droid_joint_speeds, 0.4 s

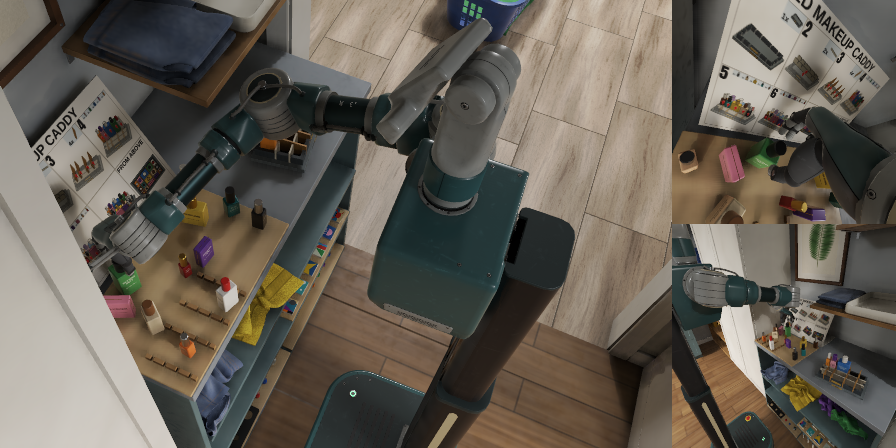R joints 74 6 -100 74 41 -81 103, 608 75 126, -1 0 -100, 91 -41 0, 50, tips 15 14 124, 24 79 125, 6 79 125, -10 40 66, -21 39 59. Torso joints 866. Base. Camera 42 571 1321, 15 -52 -84, -93 -36 6

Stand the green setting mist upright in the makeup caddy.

[-0.06, -0.05, -0.01, -0.10, -0.04, 0.06, -0.01, 0.47, 0.000, 0.000, 0.000, 0.000, 0.000, 0.000, 0.000, 0.000, 0.000, 0.000, 0.000, 0.000, 0.000, 0.000, 0.000, 0.000, 0.000, 0.000, 0.000]
